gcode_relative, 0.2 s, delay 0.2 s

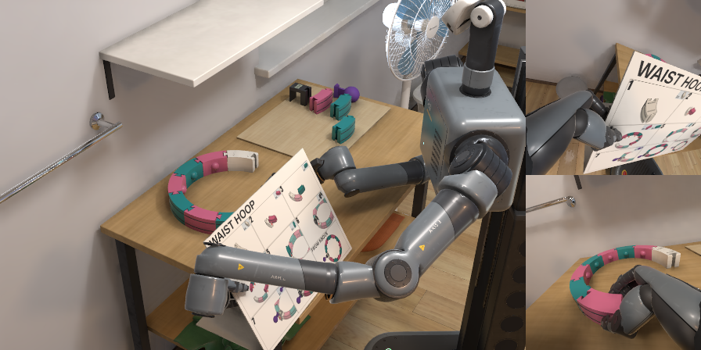R 512 -129 46, 53 52 -67, 71 -70 2, 32, tips 17 21 123, 26 69 125, 6 70 125, -15 70 121. L 581 301 148, -67 -55 -50, -74 44 51, 0, tips 17 -39 124, 24 -52 125, 6 -53 124, -13 -54 121. Camera 510 1409 1205, 1 -82 -57, -100 0 -2

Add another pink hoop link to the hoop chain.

T1 G91 G1 X0.3 Y0.1 Z-4.7 A0.0 B0.0 C0.0 S17.3
